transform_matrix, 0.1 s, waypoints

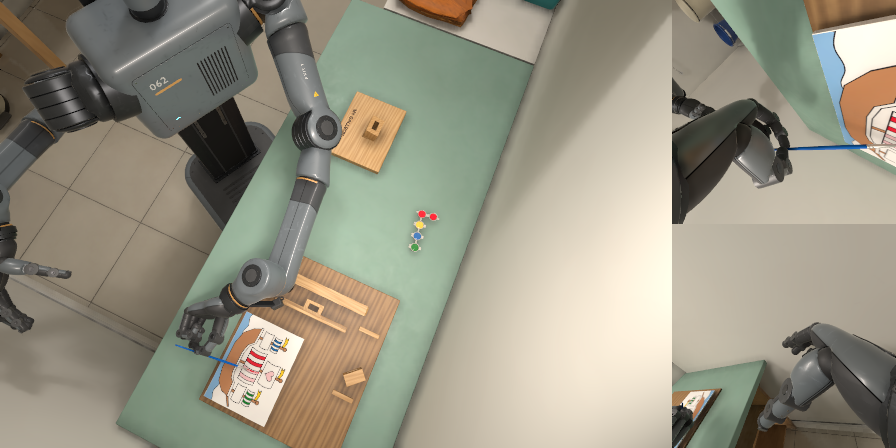R 283 -505 911, 82 29 -49, 33 -94 -1, 96, tips 17 -13 122, 29 106 124, 6 107 125, -18 107 121. L 547 -346 855, 51 -86 -6, 78 43 45, 0, tips 17 -38 107, 24 -50 109, 6 -44 69, -13 -41 61. Camera 675 -83 1654, -19 17 -97, 63 78 1
right matrix: 0.466 0.334 0.819 0.283 0.159 -0.943 0.293 -0.505 0.870 -0.006 -0.493 0.911; gripper: 0.096; thumb: 0.017 -0.013 0.122; index: 0.029 0.106 0.124; middle: 0.006 0.107 0.125; ring: -0.018 0.107 0.121
left matrix: 0.361 0.780 0.511 0.547 0.275 0.435 -0.857 -0.346 -0.891 0.450 -0.058 0.855; gripper: 0.000; thumb: 0.017 -0.038 0.107; index: 0.024 -0.050 0.109; middle: 0.006 -0.044 0.069; ring: -0.013 -0.041 0.061

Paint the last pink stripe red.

right matrix: 0.466 0.334 0.819 0.283 0.160 -0.943 0.293 -0.505 0.870 -0.006 -0.493 0.911
left matrix: 0.360 0.780 0.512 0.539 0.275 0.436 -0.857 -0.350 -0.891 0.449 -0.058 0.855; thumb: 0.018 -0.041 0.106; index: 0.024 -0.046 0.106; ring: -0.013 -0.041 0.062
